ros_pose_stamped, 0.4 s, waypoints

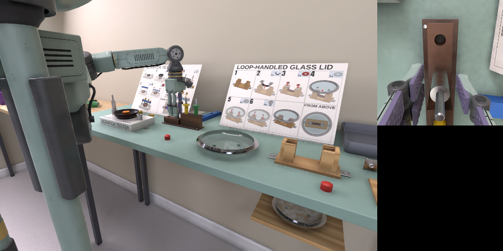R 726 -60 64, 0 0 -100, 97 -25 0, 38. Base. Camera -67 -413 274, 89 33 -31, 34 -94 -2
pose: {position: {x: 0.7258, y: -0.0605, z: 0.0644}, orientation: {x: 0.789, y: 0.614, z: -0.002, w: 0.001}}
gripper: {position: 0.0384}
base: {forward: 0.0000, left: 0.0000, turn_left: 0.000}

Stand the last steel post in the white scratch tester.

pose: {position: {x: 0.7258, y: -0.0605, z: 0.0624}, orientation: {x: 0.789, y: 0.614, z: -0.002, w: 0.001}}
gripper: {position: 0.0094}
base: {forward: 0.0000, left: 0.0003, turn_left: 0.000}
